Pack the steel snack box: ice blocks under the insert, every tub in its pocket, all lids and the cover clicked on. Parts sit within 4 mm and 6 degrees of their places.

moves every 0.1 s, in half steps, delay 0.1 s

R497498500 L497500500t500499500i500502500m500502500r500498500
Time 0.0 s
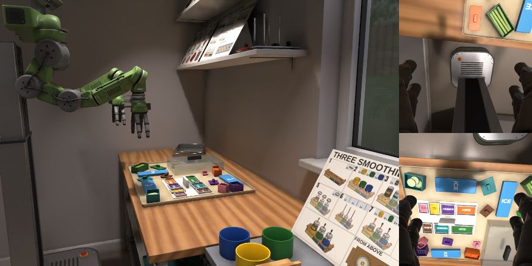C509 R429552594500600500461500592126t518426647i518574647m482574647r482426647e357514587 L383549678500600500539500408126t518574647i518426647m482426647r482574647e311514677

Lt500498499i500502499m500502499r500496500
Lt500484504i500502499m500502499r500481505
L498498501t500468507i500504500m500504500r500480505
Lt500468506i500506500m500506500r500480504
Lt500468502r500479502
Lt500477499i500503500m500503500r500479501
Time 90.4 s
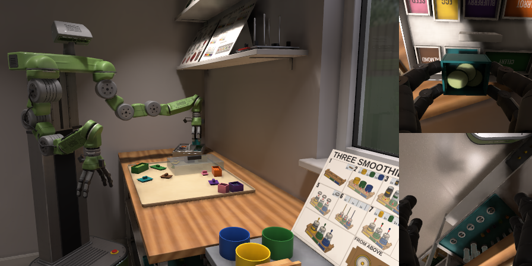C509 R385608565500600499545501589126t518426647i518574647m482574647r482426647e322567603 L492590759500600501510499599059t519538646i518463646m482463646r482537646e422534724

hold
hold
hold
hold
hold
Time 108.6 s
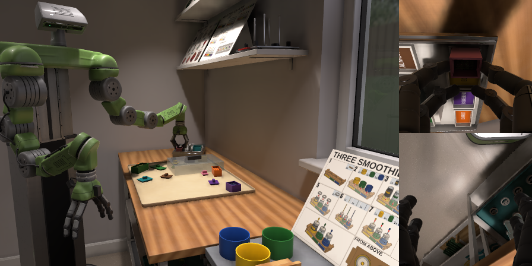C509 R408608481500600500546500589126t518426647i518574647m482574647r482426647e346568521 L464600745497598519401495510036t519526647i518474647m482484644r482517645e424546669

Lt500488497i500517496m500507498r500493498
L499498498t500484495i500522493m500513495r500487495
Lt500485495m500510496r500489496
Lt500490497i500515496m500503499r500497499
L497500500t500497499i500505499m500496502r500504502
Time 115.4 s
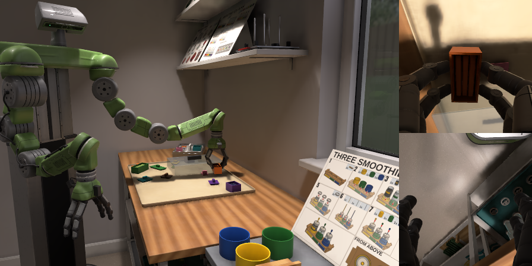C509 R408608481500600500546500589126t518426647i518574647m482574647r482426647e346567521 L519602639499600500401499487035t519525646i518474646m482474646r482525646e445558624

L488416530500502500500
L476440561500506500500
L466462584501510502500
L462474595500510503500
L463480597500510503500
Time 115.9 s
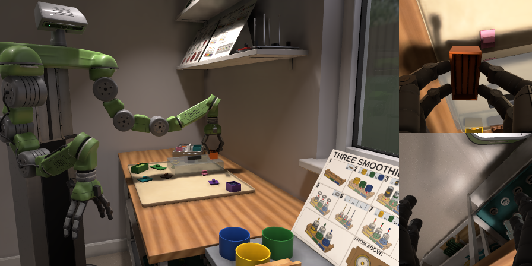C509 R408608481500600500546500589126t518426647i518574647m482574647r482426647e346567521 L513586656499600500400499493035t519525646i518474646m482474646r482525646e444548632

L463482597501510502500
L463484597501510502500
L462488595500510500500
L462494595500510500500
L463504597503510500500
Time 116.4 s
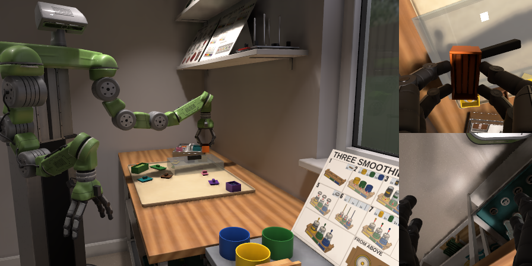C509 R408608481500600500546500589126t518426647i518574647m482574647r482426647e346567521 L504583679499600499400499502035t519525646i518474646m482474646r482525646e441544642

L463512597503510500500
L464518594501510502500
L466518584500508500500
L473514569502506499500
L481508545502504499500
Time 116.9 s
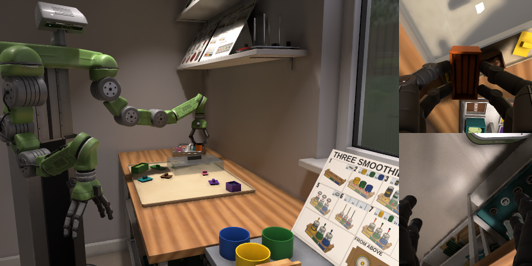C509 R408608481500600500546500589126t518426647i518574647m482574647r482426647e346568521 L495587704498600499401498510035t519525646i518474646m482474646r482525646e439542655

L489500519
Le491466495
L498498497
hold
B498502500
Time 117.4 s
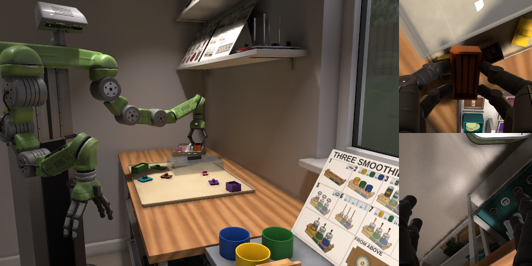C509 R408608481500600500546500589126t518426647i518574647m482574647r482426647e346568521 L494588708498600500401498511035t519525646i518474646m482474646r482525646e438542658

B493507500
B485515500
B477524501
B469531501
B463537501
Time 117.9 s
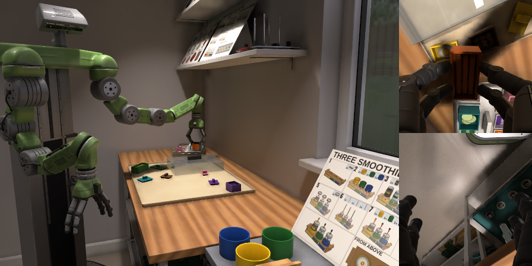C509 R405609490500600500546500589126t518426647i518574647m482574647r482426647e344567529 L491588717498600501401498511035t519525646i518474646m482474646r482525646e436542666

B458542501
B455545501
B454547501
B453547501
B454546501
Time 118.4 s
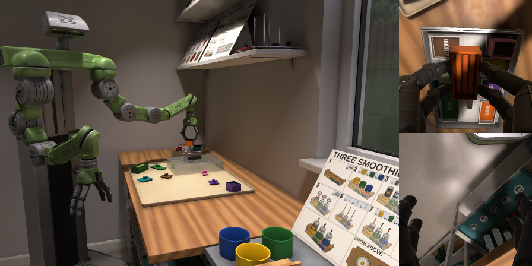C509 R396608523500600500546500589126t518426647i518574647m482574647r482426647e335567559 L480588750498600500401498511035t519525646i518474646m482474646r482525646e426542697

B456544501
B460541502
B465535501
B471529501
B478522500
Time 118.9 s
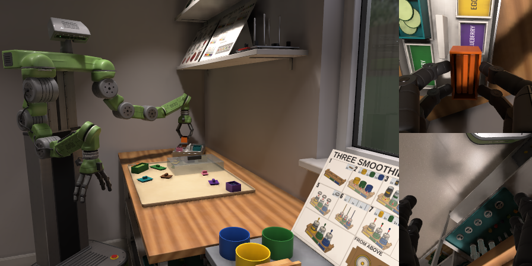C509 R387608553500600499545500589126t518426647i518574647m482574647r482426647e325568590 L470588780498600500401498510035t519525646i518474646m482474646r482525646e416542727

B487513500
B495505500
hold
hold
hold
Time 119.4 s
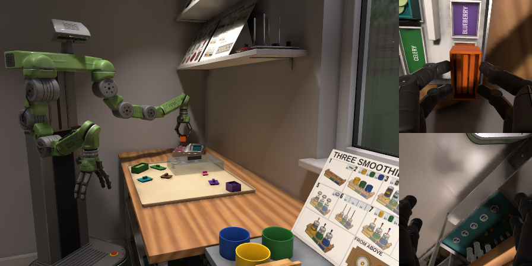C509 R385608558500600500545500589126t518426647i518574647m482574647r482426647e323568598 L468588786498600500401498510035t519525646i518474646m482474646r482525646e413542736

hold
hold
hold
hold
hold
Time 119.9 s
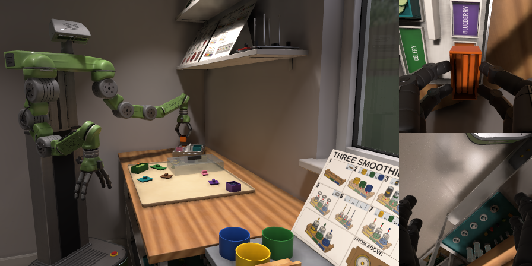C509 R385608559500600500545500589126t518426647i518574647m482574647r482426647e323568598 L468588787498600500401498510035t519525646i518474646m482474646r482525646e413542736

hold
L497506500497500492500
L497516502493500488500
L494524502493500488500
L496526501495500491500
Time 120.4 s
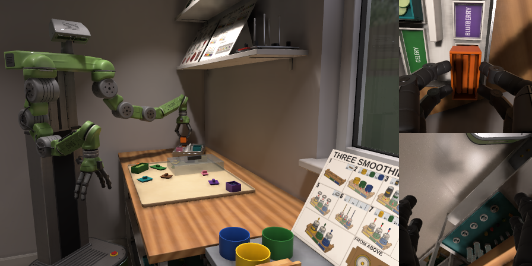C509 R385608559500600500545500589126t518426647i518574647m482574647r482426647e323568598 L468591786503600497401504510035t519525646i518474646m482474646r482525646e412544736

L496526498t500489497m500516494
L499518498
L497516500502500499500
L497514500
L492508503
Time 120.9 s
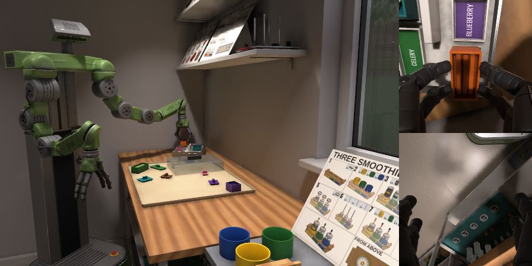C509 R385608559500600500545500589126t518426647i518574647m482574647r482426647e323568598 L468598786506600496401507510035t519525646i518474646m482474646r482525646e410549736

L492500506501500502500
L497502502506500508500
L502506496511500514500
L505506494510500513500
L504504495505500506500
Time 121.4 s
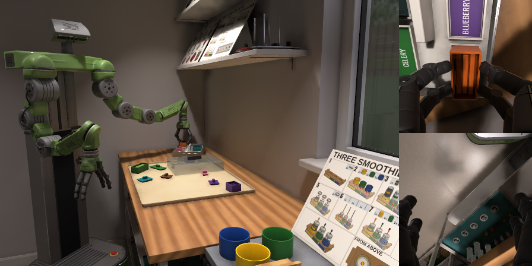C509 R385608559500600500545500589126t518426647i518574647m482574647r482426647e323568598 L468599787499600501401499511035t519525646i518474646m482474645r482525646e411548735

hold
hold
L497498500500500500500
hold
Lt500492498i500513497m500512497r500488497
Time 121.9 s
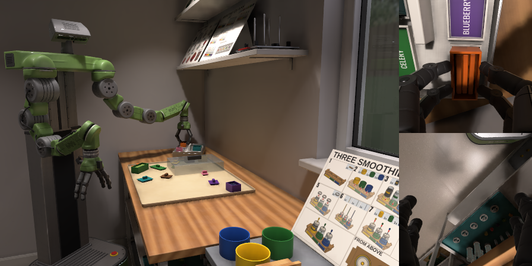C509 R385608559500600500545500589126t518426647i518574647m482574647r482426647e323568598 L469600787498600502401497510035t519525646i518474646m482474645r482525646e413548735

Lt500497499i500504499m500504499r500496499
L497498500t500501500i500499500m500499500r500501500
L497500500t500501500i500499500m500499500r500501500
Lt500502500i500498500m500498500r500502500
Lt500502500i500498500m500498500r500502500
L498494497t500502500
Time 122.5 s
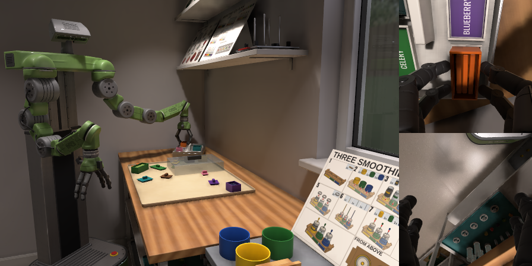C509 R385608559500600500545500589126t518426647i518574647m482574647r482426647e323568598 L469600787497600502401497510039t519527647i518472647m482472646r482527646e413548735

L498472491t500502500
L501450479500498500500m500501500r500501500
L506452445500492500500m500500501
L510470409500486500500
L513486389497482500500r500501500
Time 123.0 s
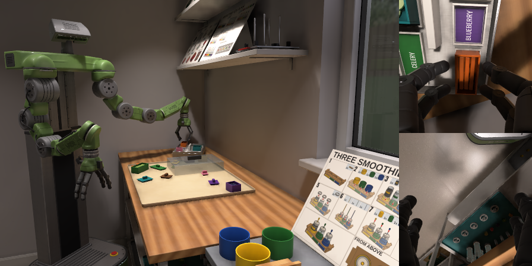C509 R385608559500600500545500589126t518426647i518574647m482574647r482426647e323568598 L470592779498600502400498507043t519530647i518470647m482471646r482529646e412549729

L515494385497482500500
L516498387497482500500
L514500388497482500500
L513500386497482500500
L515500385497482500500
